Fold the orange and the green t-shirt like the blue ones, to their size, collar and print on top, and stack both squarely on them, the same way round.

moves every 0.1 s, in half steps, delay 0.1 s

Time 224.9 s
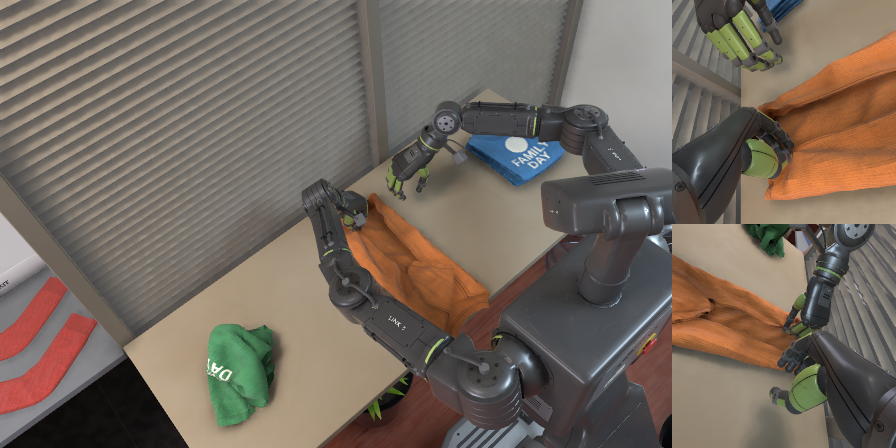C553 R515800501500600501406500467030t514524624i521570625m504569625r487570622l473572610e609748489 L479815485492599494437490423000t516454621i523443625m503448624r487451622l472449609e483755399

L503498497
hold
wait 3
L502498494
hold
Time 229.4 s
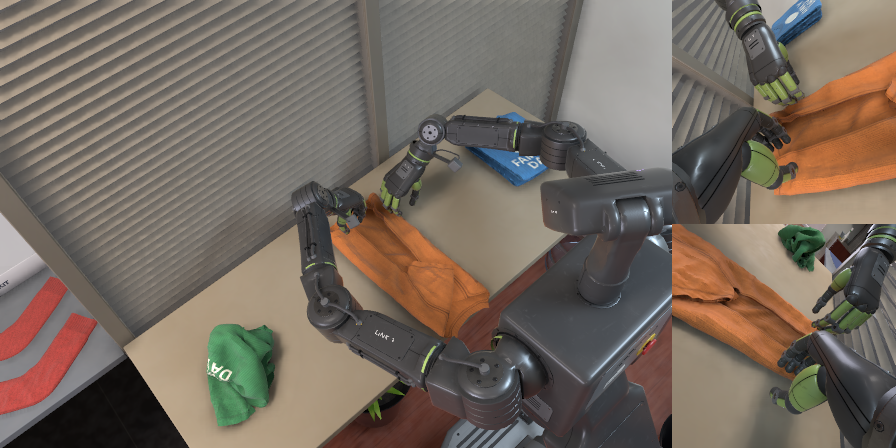C553 R511811498500600501417500444030t514524624i521570625m504569625r487570622l473572610e598756486 L478804480500600500437500422029t515475624i521431626m504431625r488431622l472429609e473754389

R499508496
R501508496
R501508496
R501508496
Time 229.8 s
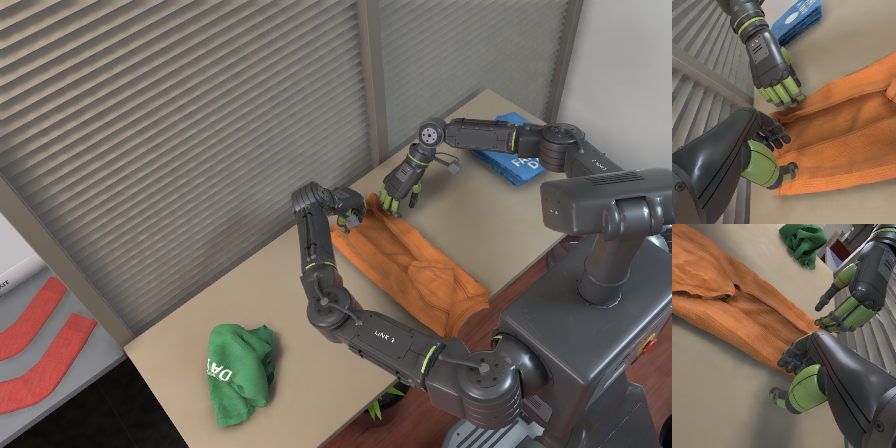C553 R511813498500600501417500444030t514524624i521570625m504569625r487570622l473572610e598757485 L478804480500600500437500422029t515475624i521431626m504431625r488431622l472429609e473754389

R501508496
R499508496
R499508496
R501508496
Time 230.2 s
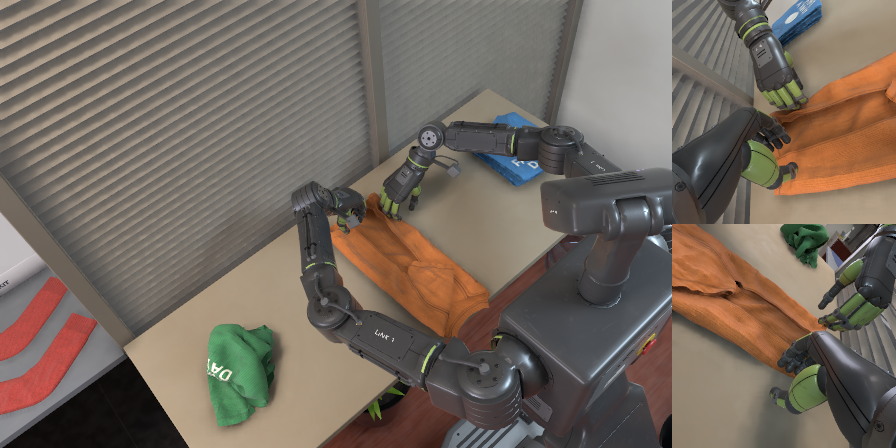C553 R511816498500600501417500444030t514524624i521569625m504569625r487570622l473572610e597758485 L478804480500600500437500422029t515475624i521431626m504431625r488431622l472429609e473754389

R501510496m500501500
R501514498 L501498498
R502494499i500502501
Ri500503501m500503501
